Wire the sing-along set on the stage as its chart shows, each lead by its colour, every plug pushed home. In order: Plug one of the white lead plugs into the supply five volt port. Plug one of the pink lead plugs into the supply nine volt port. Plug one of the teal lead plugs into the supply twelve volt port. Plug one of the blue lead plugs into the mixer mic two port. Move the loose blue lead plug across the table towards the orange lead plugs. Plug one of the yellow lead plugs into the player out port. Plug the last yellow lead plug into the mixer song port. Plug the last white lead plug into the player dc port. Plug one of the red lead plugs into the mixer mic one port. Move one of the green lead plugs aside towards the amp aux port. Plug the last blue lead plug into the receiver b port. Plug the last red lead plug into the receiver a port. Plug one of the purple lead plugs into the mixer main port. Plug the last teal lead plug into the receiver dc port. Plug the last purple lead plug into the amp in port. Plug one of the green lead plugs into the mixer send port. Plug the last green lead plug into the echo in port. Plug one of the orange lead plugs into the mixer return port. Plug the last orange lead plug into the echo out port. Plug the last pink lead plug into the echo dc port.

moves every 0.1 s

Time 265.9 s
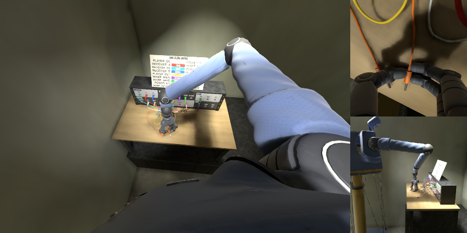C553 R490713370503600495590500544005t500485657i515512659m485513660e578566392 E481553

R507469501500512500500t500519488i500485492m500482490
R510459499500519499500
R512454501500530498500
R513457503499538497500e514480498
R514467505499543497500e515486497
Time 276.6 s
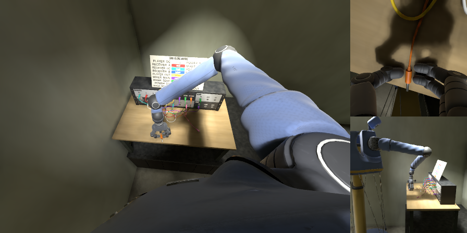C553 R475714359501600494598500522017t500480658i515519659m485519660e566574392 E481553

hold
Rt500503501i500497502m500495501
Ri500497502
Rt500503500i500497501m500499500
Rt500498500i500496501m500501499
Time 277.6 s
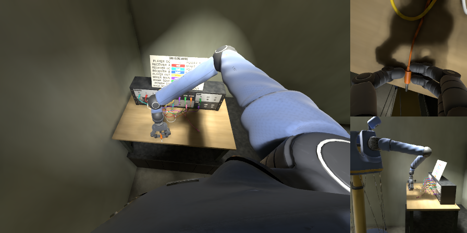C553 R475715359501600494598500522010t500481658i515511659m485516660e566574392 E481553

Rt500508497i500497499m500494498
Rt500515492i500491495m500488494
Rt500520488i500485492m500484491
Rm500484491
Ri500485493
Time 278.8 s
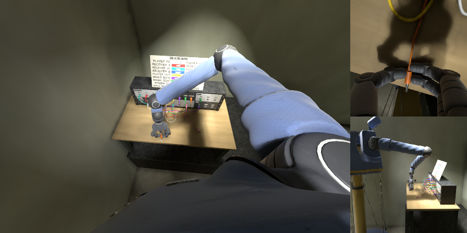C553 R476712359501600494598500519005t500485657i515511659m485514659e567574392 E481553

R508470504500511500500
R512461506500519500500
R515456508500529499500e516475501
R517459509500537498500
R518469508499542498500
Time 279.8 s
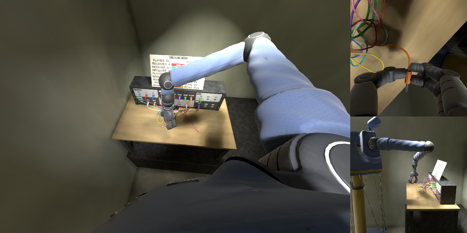C553 R491683367497600493542495409005t500485657i515511659m485514660e595560389 E481553

R518489507499546499500
R519490506498546499500e518499494
R518490506498546499500
R519489507498546500500
R522490507498545500500
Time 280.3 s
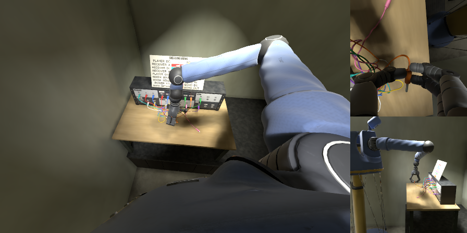C553 R500678371492600494460492409005t500485657i515511659m485514660e610561384 E481553

R528491508498545500500e529499488
R535492510498546501500e533496484
R542494511499545501500e539496480
R549495513499544501500e546499474
R552497514499539501500e544499472
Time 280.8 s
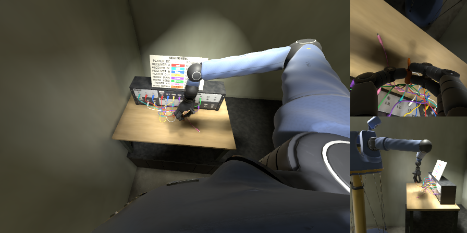C553 R520674378488599500406489467005t500485657i515511659m485514659e634561371 E481553

R553498515499534501500e541497471
R552500516499527501500e537497471
R551500518500519500500e535495472
R551501520500511500500e530496473
R551502521500505500500e527495474
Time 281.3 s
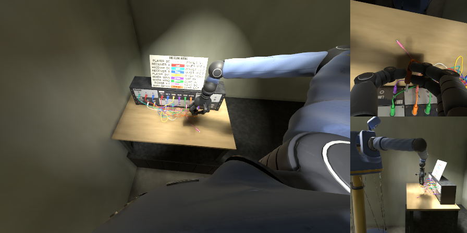C553 R547673387488599503401488505005t500485657i515511659m485514659e656558353 E481553

R549504524
R547506527
R540509530
R531511533
R521513530
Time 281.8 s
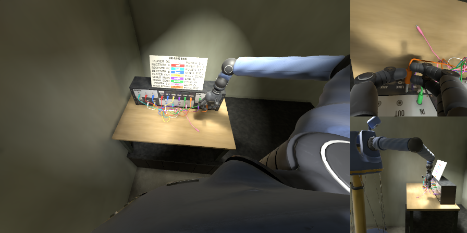C553 R566677401488599503401487505005t500485657i515511659m485514659e665559344 E481553

R514512526
R509509519
R506506512
R504504506
R503502502
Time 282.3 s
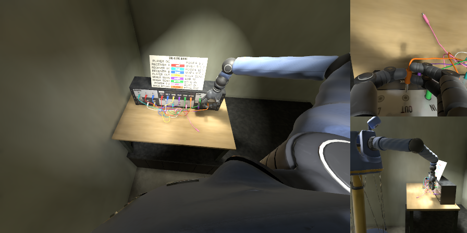C553 R570681411488599503401488505005t500485657i515511659m485514659e663560346 E481553

hold
hold
hold
R501501503
R502501507e494497507
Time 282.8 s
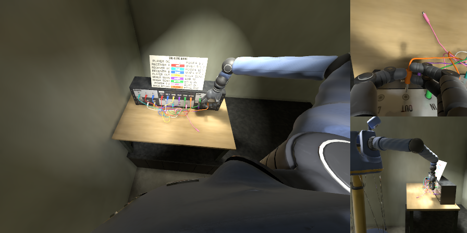C553 R570681412488599504401488505005t500485657i515511659m485514659e663560346 E481553

R502501508e494497507
R502500507e495497506
R501501505
R502501505
R502500507
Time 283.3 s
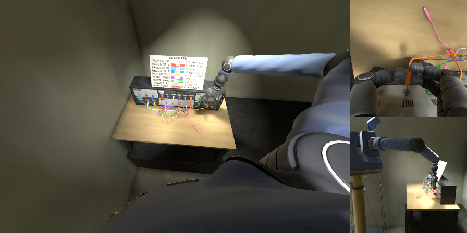C553 R571680415488599504401488505005t500485657i515511659m485514659e661558348 E481553

R502499509
R502499509
R503500508
R503500506
hold
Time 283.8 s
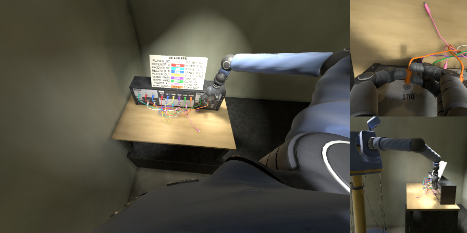C553 R571680419488599503401488505005t500485657i515511659m485514660e660559349 E481553

hold
hold
R502500504
R502500509
R502500511
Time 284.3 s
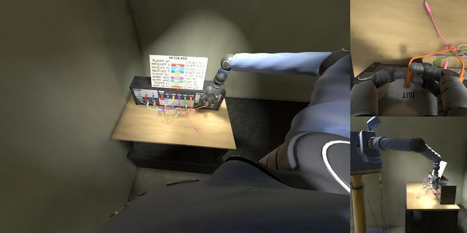C553 R571680421488599503401488505005t500485657i515511659m485514660e659559351 E481553

R503499514501501500500
R503500513
R502500510t500519488i500483491m500482491
R502499509
hold
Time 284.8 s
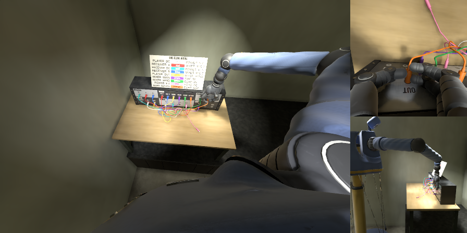C553 R571680424489599504401488505004t500485657i515511659m485514660e658559352 E481553

hold
R501500504m500482490
R501501500t500513492i500489494m500488493
R501501499t500502498i500501498m500499497
Rt500493501i500509500m500506499
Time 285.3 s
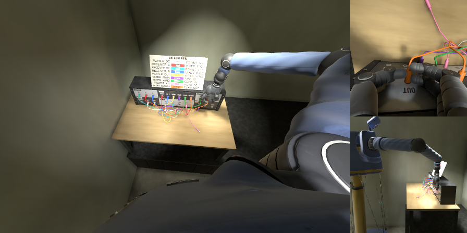C553 R571680423488599504401488505007t500484657i515512659m485515660e659559351 E481553

Rt500492502i500510501m500507500
R501499499t500492502i500510502m500507501
R501491495t500497501i500504501
R502483489500500499500i500501500m500503500
R500478474500500496500m500501500
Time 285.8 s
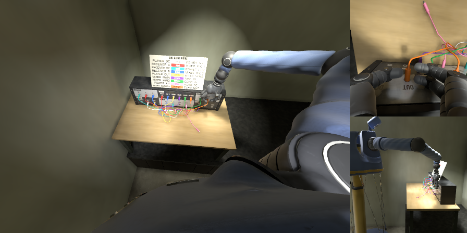C553 R571675420490599505401489505023t500477659i515522660m485523660e660558349 E481553

R497477460500498494500m500499500e503490497
R493483453500489493500m500498500
R491490454500477493500
R492500466500465495500e494496507
R493504478499458497500e494495507
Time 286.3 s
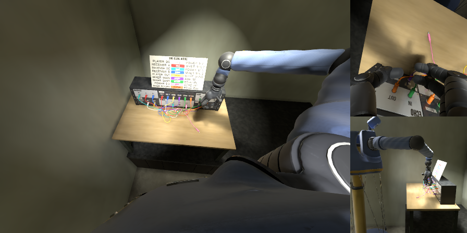C553 R567669401498600505403500475022t500477659i515522660m485521660e662555347 E481553

R494506484499454499500
R494506485499454500500
R494506485500454500500
R493506485500454500500e493500507
R493506485500454500500e492499508
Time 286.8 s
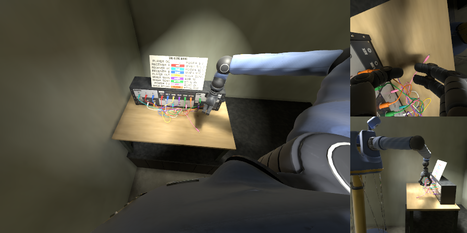C553 R563672392497600502462501408022t500477659i515522660m485521660e661556348 E481553

R493506486500454500500e494498507
R494506485500454500500e492500508
R494505485500454500500e491500509
R494506485500454500500e490499510
R494506485500454500500
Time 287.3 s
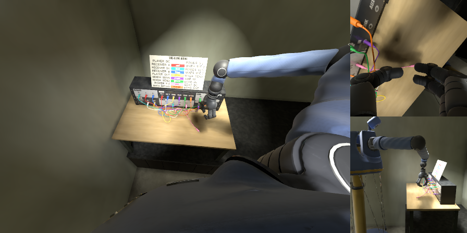C553 R559674384497600499544500410022t500477659i515522660m485521660e660555350 E481553

R493505486500455500500
R493506485500454500500
R493508486500454500500e489499512
R494510486500454500500
R494515487500454500500
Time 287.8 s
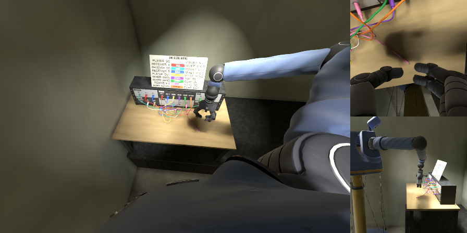C553 R555677377499600498596500473022t500477659i515522660m485521660e656555354 E481553

R494521488500454500500
R494527490500456500500e482509516
R495530492501459500500e481508516
R496528494501466501500
R498523496500474501500
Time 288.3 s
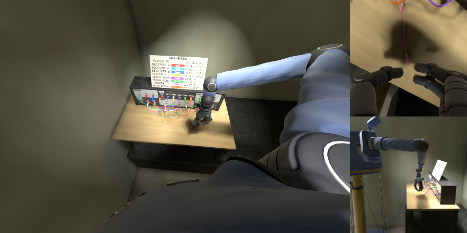C553 R552690373501600498592500539022t500477659i515522660m485521660e650560359 E481553

R499515497500483500500
R500509498501490500500
hold
R501502499500499501500
hold
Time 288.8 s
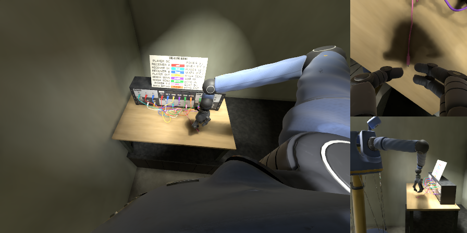C553 R551695372501600499583500555022t500477659i515522660m485521660e648562360 E481553

hold
R500509501499500499500
R498519503
R497531505498499499500
R496538506498499499500e475516517
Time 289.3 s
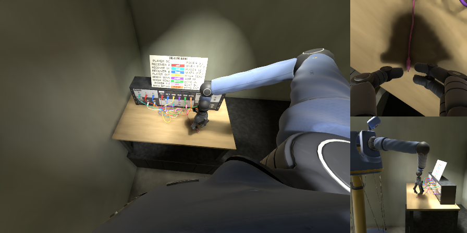C553 R550704374503600496583500556022t500477659i515522660m485521660e644566363 E481553

R498537504498499499500e477515515
R500528502e484511510
R501518500e491509505
R501509499
Rt500501500
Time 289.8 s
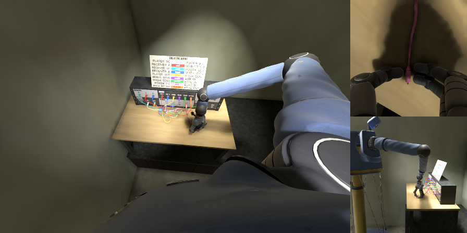C553 R549714375504600495583500556021t500477659i515521659m485521660e639571367 E481553

Ri500500501
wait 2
Rt500504500i500496501m500495500
hold
Rt500504500i500496501m500495500
Rt500503500i500496501m500495500
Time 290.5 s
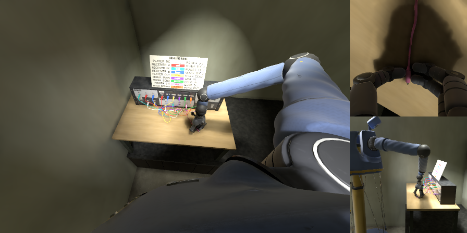C553 R549714375503600495583500556012t500482658i515517659m485516660e639571367 E481553

Rt500503500i500496501m500495500
Rt500503500i500496501m500495500
Rt500503500i500496501m500498500
Rt500498500i500496501m500501500
Rt500502498i500499499m500497498
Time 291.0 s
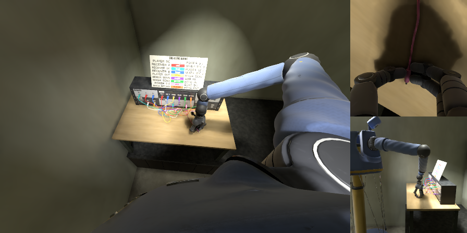C553 R549714375504600495583500556006t500483658i515512659m485513660e639571367 E481553

Rt500511494i500493496m500489495
Rt500518489i500488493m500484491
Rt500519488i500486492m500483490
hold
Rt500518488i500486493m500483490
hold
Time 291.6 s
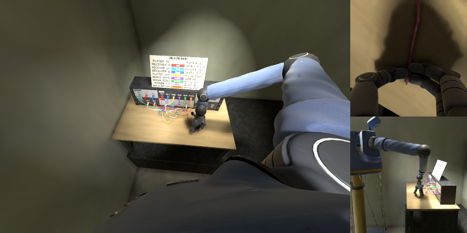C553 R549714375504600495583500556002t500486657i515511658m485511659e639571367 E481553

hold
R503495499500503500500
R504486500500506500500
R504473500501511500500
R505463500501517499500t500519487i500486492m500482490
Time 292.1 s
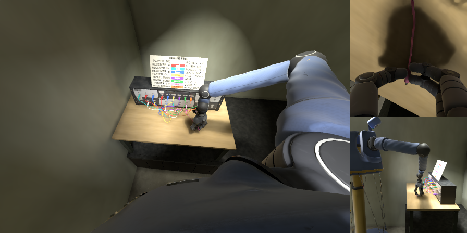C553 R550708375503600495587500549002t500486658i515510658m485511659e642569365 E481553

R507457501500527499500e510479495
R508456502499536499500e510479494
R508464503499542499500e510485493
R508475502500544498500e507491495
R507484502499545498500e506495496
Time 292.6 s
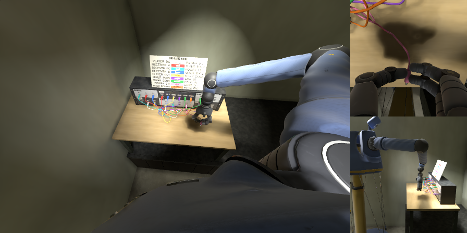C553 R553689376501600494599498486002t500486658i515510658m485511660e650560359 E481553

R507487502499545499500e504496496
R507488502499544499500
R507487502499545499500
R508489501498544499500
R508489502498545499500e506497494
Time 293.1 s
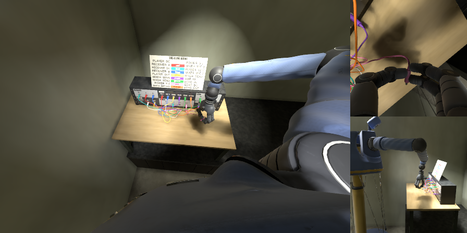C553 R556680377497600492550495414002t500486658i515510658m485511660e656559353 E481553

R507488502499545499500e508494493
R507488502499544500500e509495491
R509489503498544500500e511497489
R511490505498545500500e509497490
R515493507499545500500e513498486
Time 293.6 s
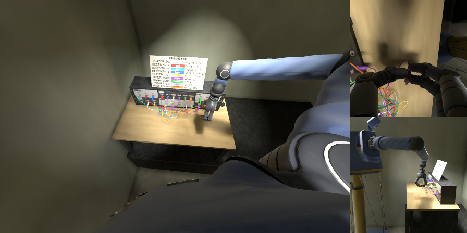C553 R560675379492600494471492405002t500486658i515510659m485511660e663557346 E481553

R518494509499545501500e514497484
R522497512499545501500
R525498516499544501500
R529500519499544501500
R531503522499544501500
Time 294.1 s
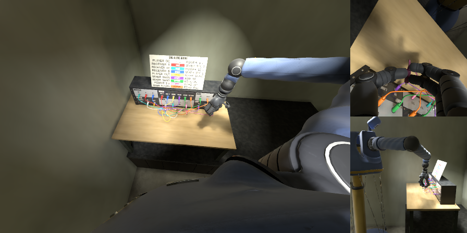C553 R572672388488599501411490456002t500486658i515510659m485510660e672556335 E481553

R532506530500541501500
R530509538500535501500e501497499
R524511541500524501500e495499507
R517512539501513500500e491500513
R512512532501505500500e490502514
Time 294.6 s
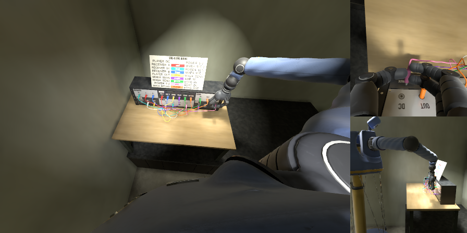C553 R584678407488599506401488501002t500486658i515510659m485510660e672557334 E481553

R508509527e489503515
R505507518
R504504510
R503502504
hold
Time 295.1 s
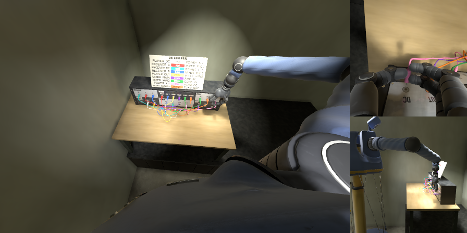C553 R586679415488599506401488501002t500486658i515510659m485510660e670558337 E481553

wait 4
R501502500
hold
hold
hold
R501500501499500500500
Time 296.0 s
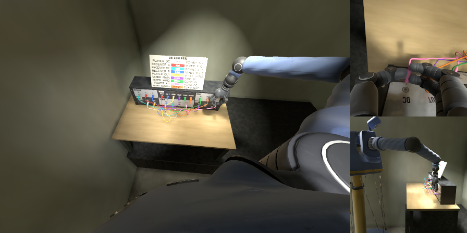C553 R586680415488599506401488501002t500486658i515510659m485510660e669558338 E481553

R502500504497500500500
R502501506
R502501507
R502501506
R502500505
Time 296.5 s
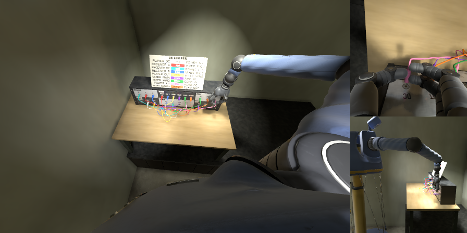C553 R586680417488599504401488501002t500486658i515510659m485510660e667558340 E481553

R502500505
R503499507
R503499508
R503499509
R503499511t500520486i500485491m500481489
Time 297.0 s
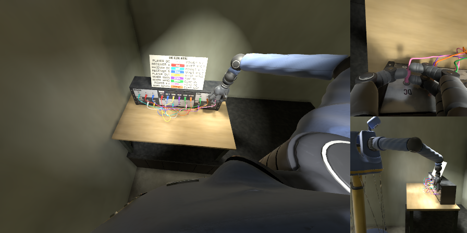C553 R586679421489599503401489501002t500486658i515510659m485511660e666558342 E481553

R503499511
R502500508
hold
hold
R502500503t500518488i500487493m500484491
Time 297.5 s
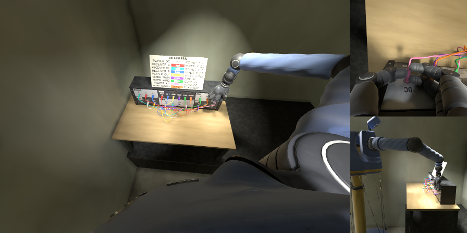C553 R586679422489599503401489501002t500486658i515511659m485511660e665558344 E481553

R502501499500500500500t500508494i500496497m500494495
R502501498t500496499i500507500m500506499
Rt500491500i500510501m500510500
Rt500490501i500511502m500510501
R501499498t500494501i500506501
